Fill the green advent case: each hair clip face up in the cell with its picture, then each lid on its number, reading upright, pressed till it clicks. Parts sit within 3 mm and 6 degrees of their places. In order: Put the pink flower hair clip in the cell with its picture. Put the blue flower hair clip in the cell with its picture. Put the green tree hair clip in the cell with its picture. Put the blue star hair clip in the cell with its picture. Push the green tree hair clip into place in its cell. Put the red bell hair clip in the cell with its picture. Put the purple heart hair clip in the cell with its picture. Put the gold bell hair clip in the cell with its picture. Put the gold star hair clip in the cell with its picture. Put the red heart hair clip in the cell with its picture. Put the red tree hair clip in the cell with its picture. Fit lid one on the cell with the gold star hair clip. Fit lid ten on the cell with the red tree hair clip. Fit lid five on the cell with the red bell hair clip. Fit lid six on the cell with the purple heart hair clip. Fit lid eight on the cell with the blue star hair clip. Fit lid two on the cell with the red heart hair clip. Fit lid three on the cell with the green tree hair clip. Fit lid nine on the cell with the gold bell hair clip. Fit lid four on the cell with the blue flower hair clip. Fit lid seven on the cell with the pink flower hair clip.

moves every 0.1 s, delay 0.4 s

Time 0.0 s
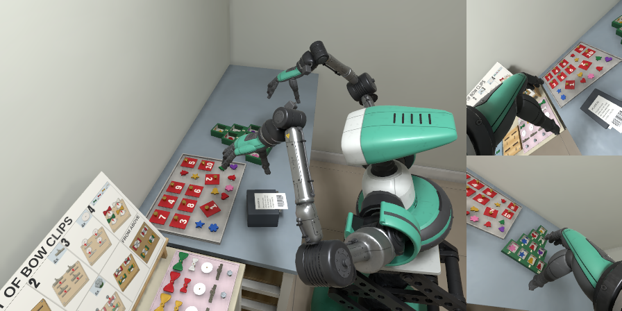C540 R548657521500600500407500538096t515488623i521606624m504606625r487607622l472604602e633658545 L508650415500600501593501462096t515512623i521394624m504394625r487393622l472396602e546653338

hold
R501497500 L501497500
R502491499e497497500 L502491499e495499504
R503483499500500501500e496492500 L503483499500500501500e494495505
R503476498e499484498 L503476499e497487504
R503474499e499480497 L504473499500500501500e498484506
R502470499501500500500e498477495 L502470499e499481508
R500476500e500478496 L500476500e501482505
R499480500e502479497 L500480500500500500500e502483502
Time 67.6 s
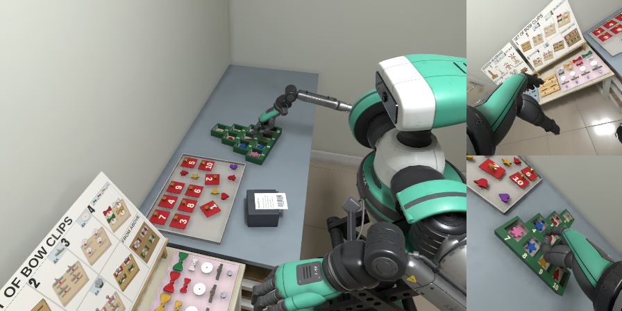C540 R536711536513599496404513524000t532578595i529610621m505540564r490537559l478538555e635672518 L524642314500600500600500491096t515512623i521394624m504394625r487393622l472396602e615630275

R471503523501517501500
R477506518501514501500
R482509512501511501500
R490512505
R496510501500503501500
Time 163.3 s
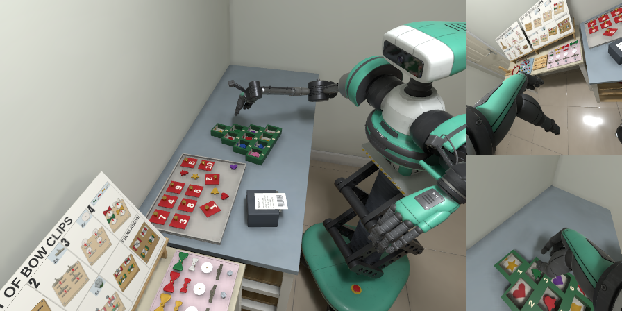C540 R502701567460592504511501599009t515530624i516563625m506544575r490540566l478539560e596676569 L588642350500600500597500525096t515512623i521394624m504394625r487393622l472396602e687630343

R496505460500480501500e502500501
R497505460500480501500
R497505460499480501500
R497505460499480501500
R496505460499480501500
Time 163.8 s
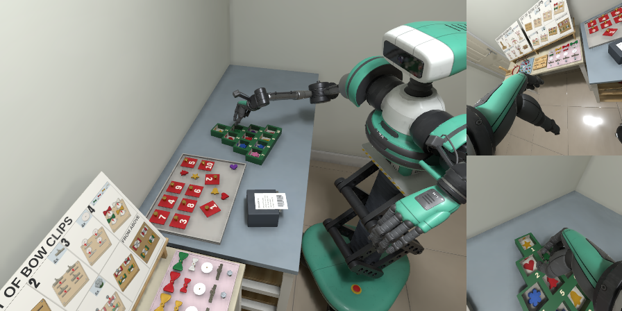C540 R501703549460591492481500598010t515529624i516564625m506544575r490540566l478539560e598678569 L588642350500600500597500525096t515512623i521394624m504394625r487393622l472396602e687630343

R496506461500480501500
R497506461499480501500e495502496
R497507460499481501500e495502495
R496508461499481501500
R496510462499480500500
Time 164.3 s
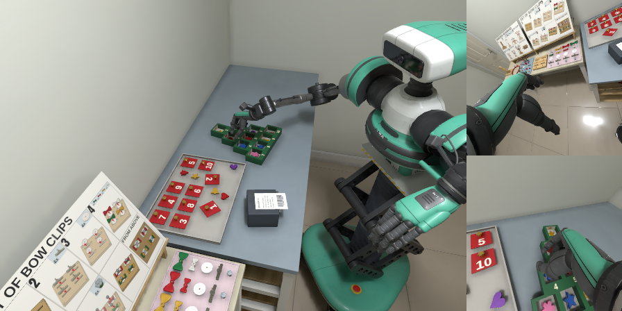C540 R499706527464591478448500585010t515529624i516564625m506544575r490540566l478539560e597679567 L588642350500600500597500525096t515512623i521394624m504394625r487393622l472396602e687630343

R497512465499481500500
R498513471500484501500
R498514479500487501500
R499513490499492500500
R500511497
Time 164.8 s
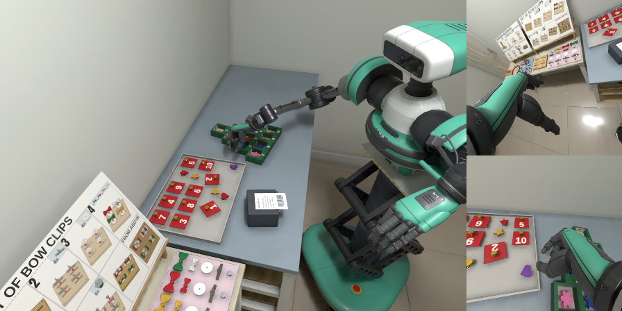C540 R498710506474590466421500562010t515529624i516564625m506544575r490540566l478539560e594681564 L588642350500600500597500525096t515512623i521394624m504394625r487393622l472396602e687629343

R500507500
R500502500500500500500
hold
hold
hold
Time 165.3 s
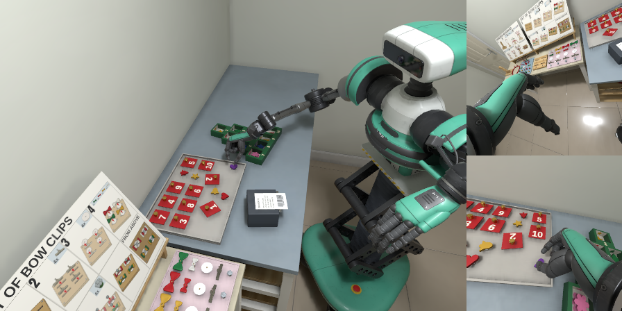C540 R497717499479590462412500548010t515529624i516564625m506544575r490540566l478539560e594683561 L588642350500600500597500525096t515512623i521394624m504394625r487393622l472396602e687629343

hold
R500505500
R501511500
R501514500500499500500
R501512500
R501510500
R500507500
